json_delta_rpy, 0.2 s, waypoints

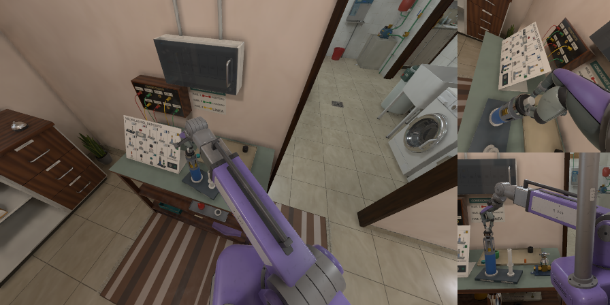R 540 409 292, 0 -1 -100, 74 67 0, 1, tips 15 32 122, 16 63 122, 7 33 77, -8 30 70, -17 31 62. Base. Head 4 49. Camera 33 178 863, 65 4 -76, 7 -100 0

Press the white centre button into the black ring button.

{"arm": {"position": {"x": 0.5, "y": 0.1, "z": -4.6}, "grip": 0.00, "thumb": {"thumb_x": 1.0, "thumb_y": 6.0, "thumb_z": -2.0}, "index": {"index_x": 0.5, "index_y": -4.0, "index_z": -0.8}, "middle": {"middle_x": 0.0, "middle_y": 0.0, "middle_z": -0.1}, "ring": {"ring_x": -0.2, "ring_y": 0.1, "ring_z": -1.4}, "little": {"little_x": 0.4, "little_y": 0.2, "little_z": 1.3}}}
